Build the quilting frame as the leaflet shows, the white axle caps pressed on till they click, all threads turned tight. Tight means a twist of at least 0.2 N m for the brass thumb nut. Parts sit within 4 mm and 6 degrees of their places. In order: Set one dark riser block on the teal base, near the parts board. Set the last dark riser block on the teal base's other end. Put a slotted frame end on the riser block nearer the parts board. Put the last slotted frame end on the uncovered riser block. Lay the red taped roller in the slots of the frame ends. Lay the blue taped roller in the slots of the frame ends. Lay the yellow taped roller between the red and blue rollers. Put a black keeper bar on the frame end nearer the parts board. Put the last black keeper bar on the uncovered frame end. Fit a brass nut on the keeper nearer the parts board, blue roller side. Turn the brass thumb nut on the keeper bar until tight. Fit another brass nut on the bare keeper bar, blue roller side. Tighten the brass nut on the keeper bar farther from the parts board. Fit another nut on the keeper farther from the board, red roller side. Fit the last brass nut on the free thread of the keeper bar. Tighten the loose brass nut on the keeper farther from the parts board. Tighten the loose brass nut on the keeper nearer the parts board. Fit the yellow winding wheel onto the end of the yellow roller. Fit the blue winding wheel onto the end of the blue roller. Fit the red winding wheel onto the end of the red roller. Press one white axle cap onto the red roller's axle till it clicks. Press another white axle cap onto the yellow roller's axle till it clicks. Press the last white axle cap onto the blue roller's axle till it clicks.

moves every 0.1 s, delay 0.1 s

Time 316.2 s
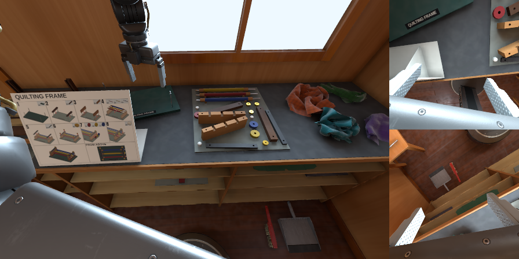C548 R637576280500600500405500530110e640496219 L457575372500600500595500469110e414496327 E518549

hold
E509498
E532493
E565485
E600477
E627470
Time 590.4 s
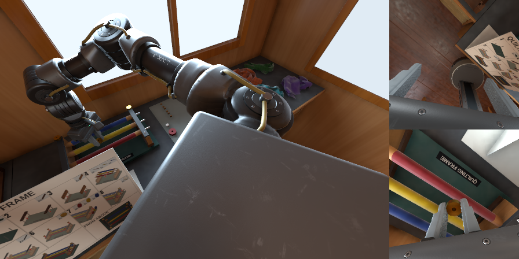C553 R396636335500600500489500401023e452544354 L353573209500600500544500590110e391495160 E436553

R457502464500499500500e464504446
R460503467500499500500
R468503474
R478503482500499501500
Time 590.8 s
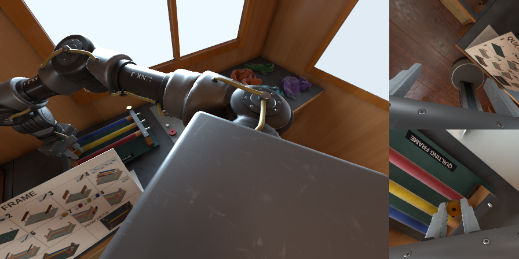C553 R378638320500600500491500400023e435549327 L353574209500600500544500590110e390496160 E436553

R489501493
hold
hold
hold
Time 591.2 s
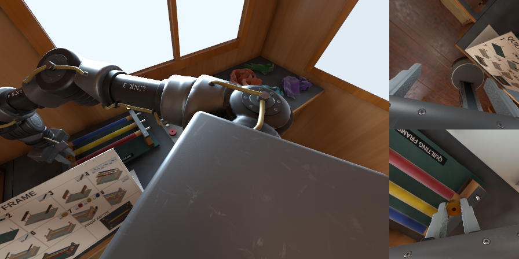C553 R375639318499600500491500400023e434550323 L353574209500600500544500590110e390496159 E436553

hold
B500500505
B500500517
B500500531
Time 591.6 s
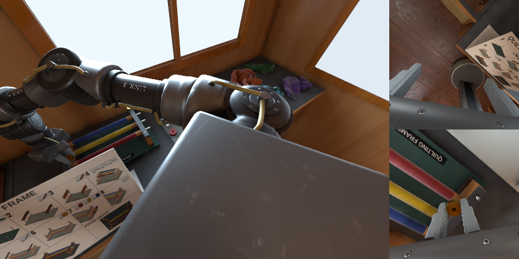C553 R375639318499600499491499400023e434550323 L353574209500600500544500590110e390496159 E436553

R500499498 B500500535
L500500496 B500500526
L500500498
hold
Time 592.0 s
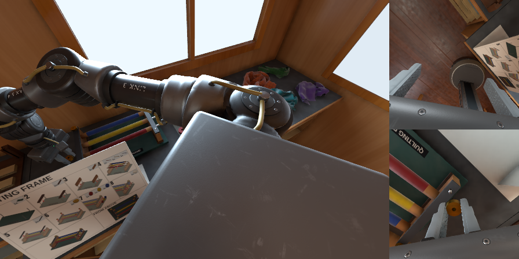C552 R375638318500600500491500400023e434550324 L353574209500600501544499590110e391496161 E436553

hold
hold
hold
hold
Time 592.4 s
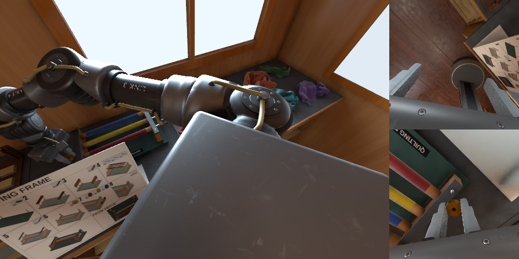C553 R375639318499600499491499400023e433550322 L353574209500600500544500590110e390496158 E436553

hold
L500500500
R501500502
hold
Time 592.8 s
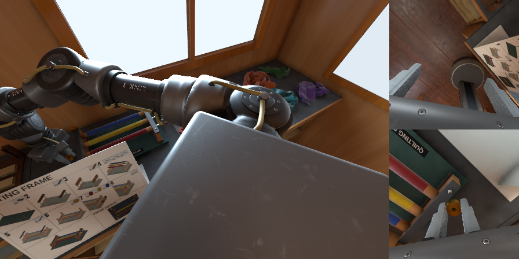C553 R375639318500600500491500400023e434550323 L353574209500600500544500590110e390496160 E436553

hold
R504504499
R508508499
R510510501
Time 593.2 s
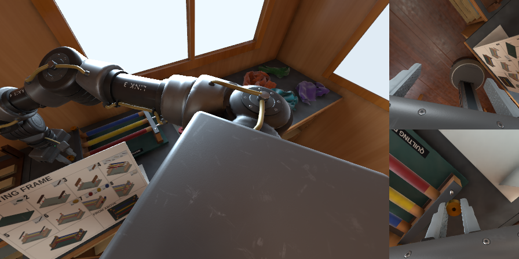C552 R376640318499600500491500400023e435550325 L353574209500600500544500590110e390496160 E436553

R509508502
R506505501
R502502500
R500502499
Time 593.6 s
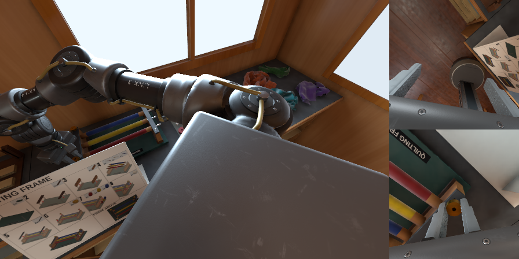C553 R379642318499600500491500400023e436551328 L353574209500600500544500590110e390496159 E436553

R500504499
R500506500
R500506501
hold
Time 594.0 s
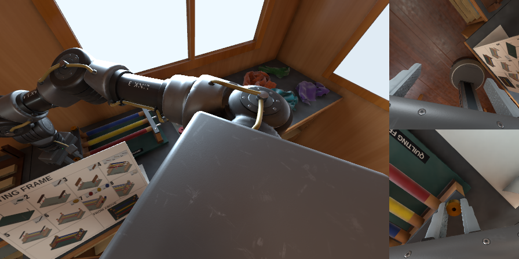C553 R379644318500600500491500400023e436552328 L353574209500600500544500590110e390496160 E436553

hold
hold
R501502500
R501504500
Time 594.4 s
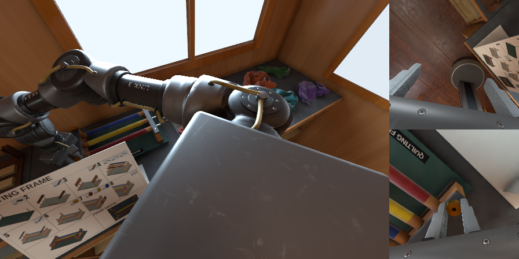C553 R379645318499600500491500400023e436553328 L353574209500600500544500590110e390496160 E436553

R501504500
hold
hold
R501502500500500499514
hold
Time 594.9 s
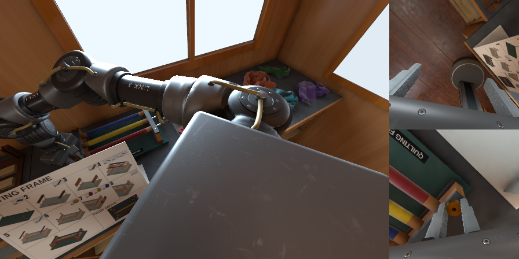C553 R378646318499600500491500400023e435554328 L353574209500600500544500590110e390496160 E436553

hold
R501502500500500500500
hold
hold
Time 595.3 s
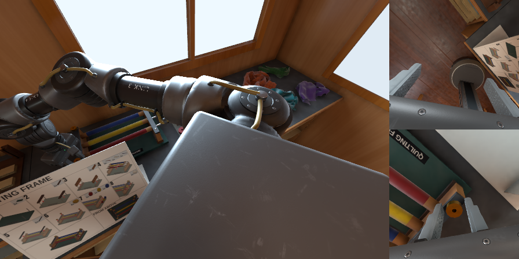C553 R379646318500600500491500400037e435554327 L353574209500600500544500590110e390496160 E436553

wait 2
R500490501
R502479502
R508464505500497500500
R517457509500493500500
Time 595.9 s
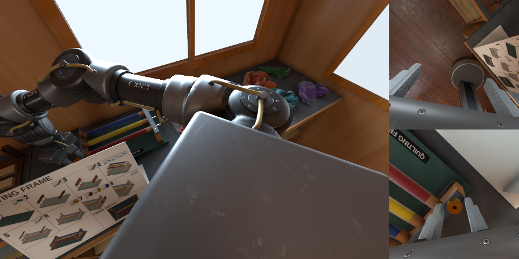C553 R379642318500600500491500400037e436551328 L353574209500600500544500590110e390496160 E436553

R531464518500487500500e525467543
R544479526500483500503e533475551
R551493530500480500500e538483552
R553499531500479499500
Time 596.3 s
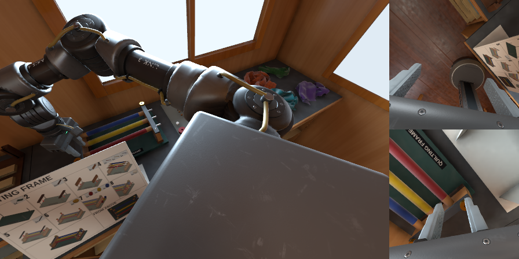C552 R390629325499600500506500400037e445540344 L353574209500600500544500590110e390496160 E436553

R554503531500479499500
R553503530499479499500
R552504530499479499500
R552505530500479499500
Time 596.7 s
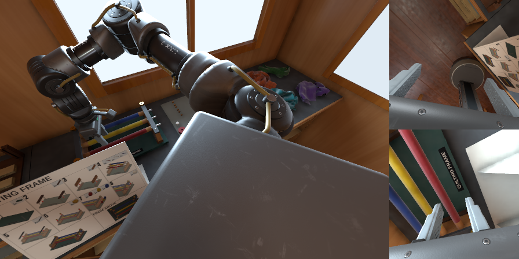C553 R411629337499600500535500406040e461536362 L353574209500600500544500590110e390496160 E436553

R553505531500479500500e546497530
R552505530500480500500e549496528
R552506530500480500500
R553507530500479499500
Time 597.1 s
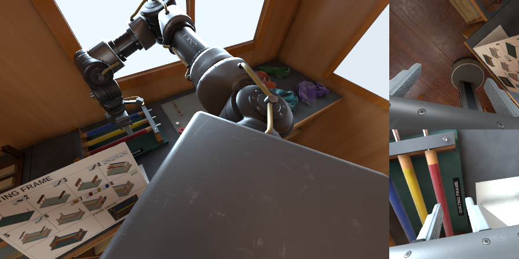C553 R431631349499600500560500420040e480536375 L353574209500600500544500590110e390496159 E436553

R552508531500479499500
R552510531500479500500
R551515530500480500500
R549521528500480500500
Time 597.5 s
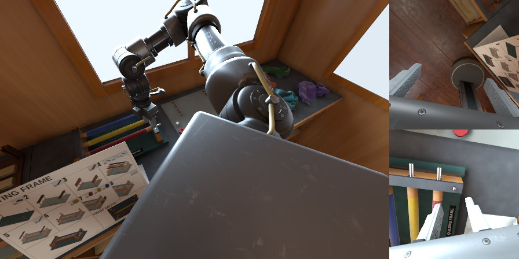C553 R452635361499600499580500440040e502538383 L353574209500600500544500590110e390496160 E436553

R546528526501481499500
R543533525501482500500e545527504
R542536524500483500500e543528502
R542538524500484500500
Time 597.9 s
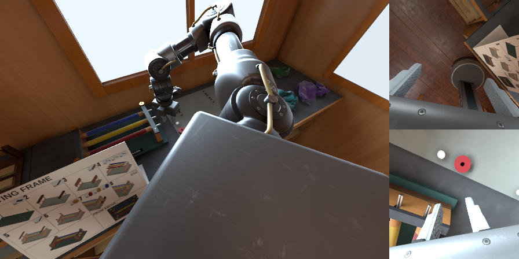C553 R472647373500600500594500466040e526549387 L353574209500600500544500590110e390496160 E436553

R540538523500484500500
R536537521501485500500e528518496
R528530517501488500500
R519521511501492500500
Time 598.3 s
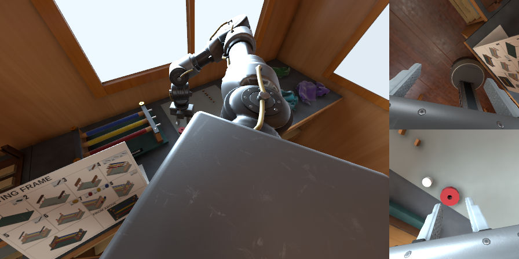C553 R486660381500600499599500484040e535554386 L353574209500600500544500590110e390496159 E436553

R508510506
R503504502500499500500
R500500500
hold
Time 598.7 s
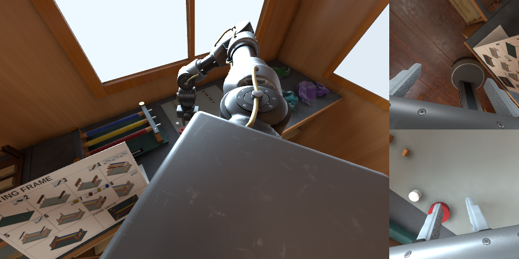C553 R491666384500600500600500491040e538557385 L353574209500600500544500590110e390496159 E436553

hold
B500500497
B500500487
B500500472
R502500500 B500500456
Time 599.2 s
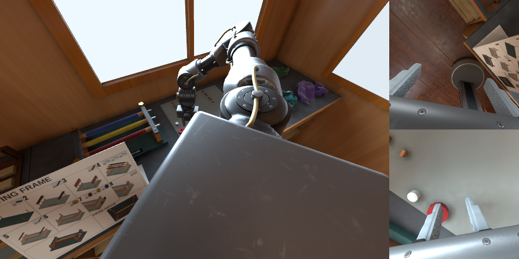C553 R491666384500600500600500491040e538557385 L353574209500600500544500590110e390496160 E436553

L501499503 B500500445
B500500435
R501501501 L501499503 B500500429
R501500500 B500500423
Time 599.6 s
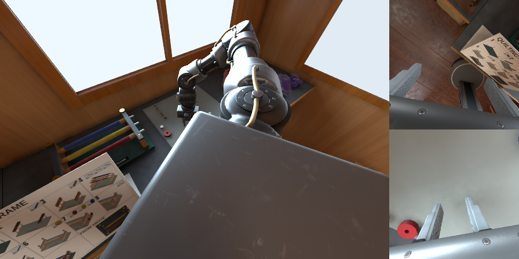C553 R491666384500600500600500491040e539557385 L353574209500600500544500590110e390496160 E436553

B500500424
B500500426
B500500432
B500500440
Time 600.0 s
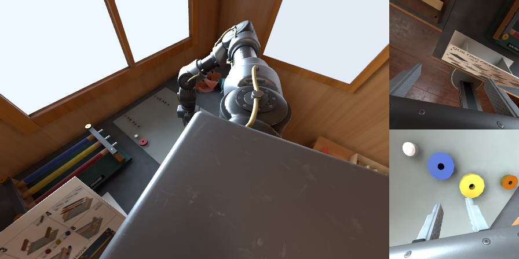C553 R492666384500600500600500491040e539557385 L353574210500600500544500590110e390496160 E436553

B500500451
R499499499 L500500498 B500500465
R498499499 B500500480
L500501497
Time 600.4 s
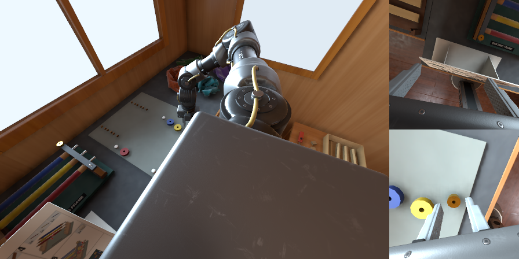C553 R492666384500600500600500491040e539557385 L353574210500600500544500590110e390496160 E436553

R498499499 L499501496
hold
hold
L501499501
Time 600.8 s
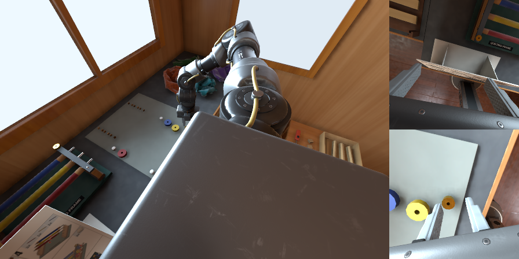C553 R491666384500600500600500491040e538557385 L353574209500600500544500590110e390496160 E436553

hold
hold
hold
hold
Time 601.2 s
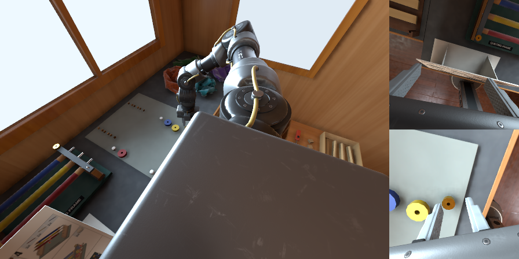C553 R491666384500600500600500491040e538557385 L353574209500600500544500590110e390496159 E436553

R497503499
R495507499500499500500
R493513499
R493516499
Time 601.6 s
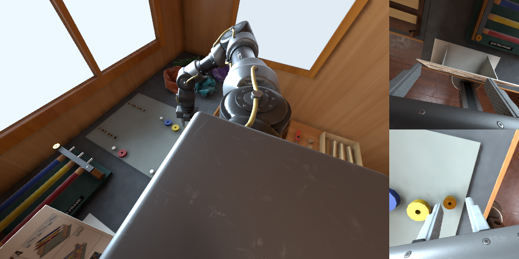C553 R490668384500600500600500492040e535558385 L353574209500600500544500590110e390496160 E436553

R495515499
R498511499
hold
hold
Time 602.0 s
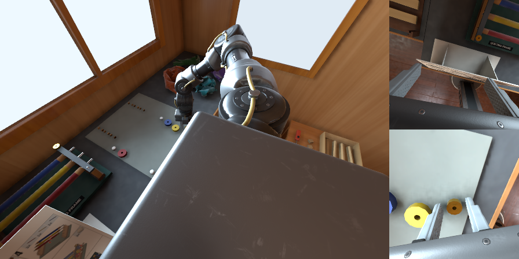C553 R488673383500600500600500492040e532560386 L353574209500600500544500590110e390496159 E436553

hold
R500500500500500500460
hold
hold
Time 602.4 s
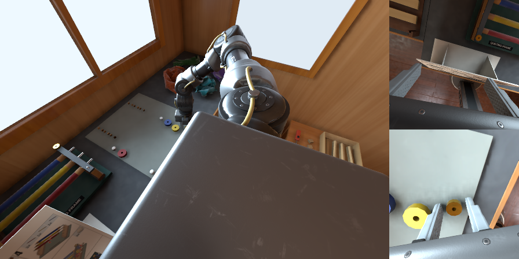C553 R488673383500600500600500492040e532560386 L353574209500600500544500590110e390496159 E436553

hold
hold
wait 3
R498491498500499500500 L500506503500505500460
R495482496500497500500 L499513507500510500460
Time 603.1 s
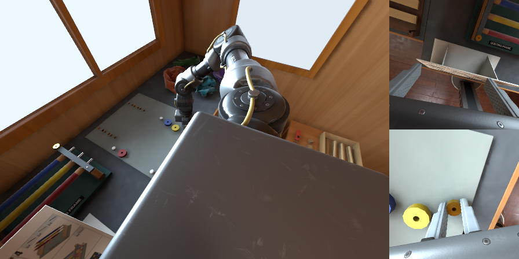C553 R488673383500600500600500492023e532560386 L353574209500600500544500590110e390496159 E436553

R485472489500492500500 L499521511500516500460
R474468481500488500500 L498526512500519500460
R464470473500483500500 L498529514500521500460
R460478469500481500500e462491502 L497531513500520500473
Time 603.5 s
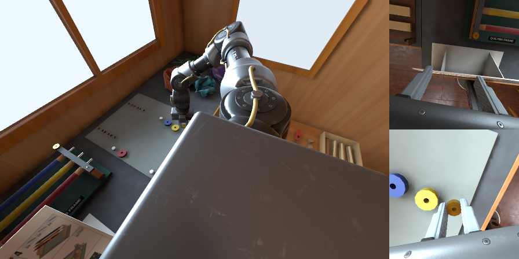C553 R483664379500600500600500501023e531557386 L353581213500600500560500580066e387499162 E436553

R459484468500480499500 L497530513500520500500
R457486468500480499500 L498531514500521500500e488520512
R458487468500480500500 L499530515500521500500
R458488468499480500500 L499531514500520500500
